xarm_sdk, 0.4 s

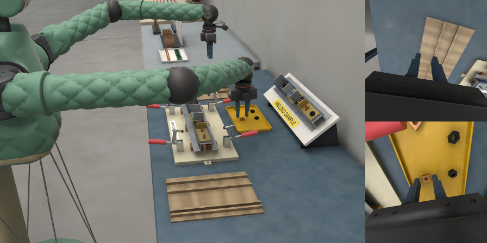R 924 107 31, 0 0 -100, 100 2 0, 29. L 864 548 172, 0 -1 -100, 0 -100 1, 26. Base. Camera 518 -1413 748, 9 90 -43, 99 -12 -4
right.set_servo_cartesian([924.0, 107.4, 31.3, 180.0, 0.3, 91.3])
right.set_gripper_position(221)
left.set_servo_cartesian([863.7, 548.3, 171.5, 179.6, -0.1, -0.2])
left.set_gripper_position(204)
base.move(0.0, 0.0, 0.0)

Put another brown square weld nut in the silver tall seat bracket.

right.set_servo_cartesian([924.3, 107.4, 16.9, 179.9, 0.3, 91.3])
left.set_servo_cartesian([863.6, 548.4, 171.6, 179.6, -0.1, -0.2])
